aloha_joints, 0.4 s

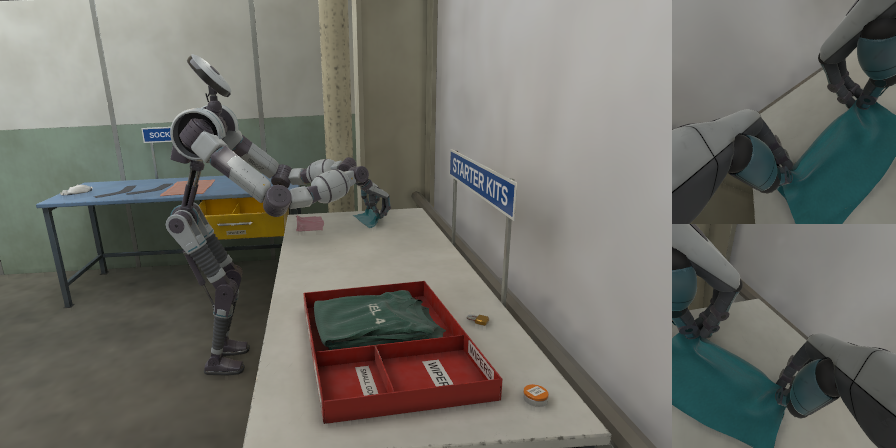R joints 66 18 -43 74 30 -66 19, 891 -67 860, 0 0 -100, 97 26 0, 0, tips 25 54 151, 30 72 155, 6 66 153. L joints 60 21 -38 82 21 -71 32, 865 116 856, 2 -1 -100, -100 4 -2, 0, tips 20 -48 154, 29 -65 155, 7 -62 154. Torso joints 509. Base. Camera 641 -2422 1539, 1 96 -29, 100 -2 -4
[1.046, 0.363, -0.671, 1.430, 0.360, -1.236, 0.551, 0.00, 0.020, -0.048, 0.154, 0.029, -0.065, 0.155, 0.007, -0.062, 0.154, 1.148, 0.312, -0.743, 1.285, 0.520, -1.150, 0.331, 0.00, 0.025, 0.054, 0.151, 0.030, 0.072, 0.155, 0.006, 0.066, 0.153, 0.509, 0.000, 0.000, 0.000]

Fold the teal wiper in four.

[1.046, 0.349, -0.677, 1.391, 0.338, -1.213, 0.557, 0.00, 0.025, -0.079, 0.141, 0.029, -0.044, 0.146, 0.007, -0.053, 0.149, 1.147, 0.298, -0.747, 1.227, 0.531, -1.094, 0.286, 0.00, 0.025, 0.073, 0.142, 0.029, 0.053, 0.148, 0.006, 0.062, 0.150, 0.509, 0.000, 0.000, 0.000]
